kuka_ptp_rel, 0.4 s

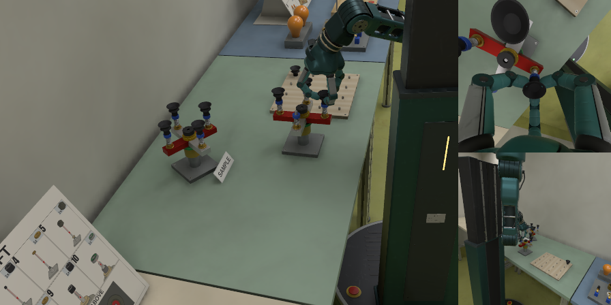R joints -120 -8 124 -26 -84 -142, -24 276 156, 0 0 -100, -21 -98 0, 20, tips 0 -19 136, 16 9 136, -15 9 136. Torso joints 813. Base. Camera -1213 316 877, 79 15 -59, 10 -99 -12

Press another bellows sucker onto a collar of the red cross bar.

PTP_REL {A1 -0.39, A2 0.39, A3 -0.98, A4 -1.36, A5 -0.73, A6 2.49}
GRIP(22.9)
SET_thumb({thumb_x 0.0, thumb_y -10.1, thumb_z 5.5})
SET_index({index_x 12.6, index_y 7.0, index_z 8.6})
SET_middle({middle_x -13.5, middle_y 7.0, middle_z 9.6})
